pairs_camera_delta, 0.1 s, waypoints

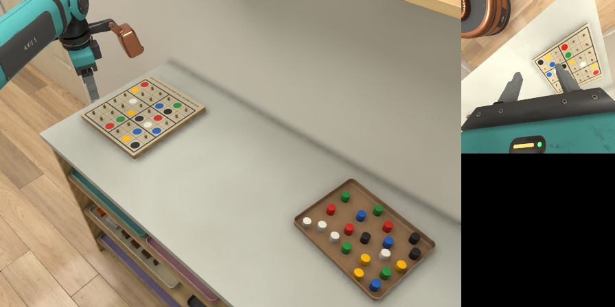R -352 -169 1017, 0 69 73, -45 -65 61, 66. Camera 886, 0 -69 -73

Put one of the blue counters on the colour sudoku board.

position x=+92 y=+41 z=-37 rotation rx=+0.1 ry=+0.0 rz=+0.0 grip=-39
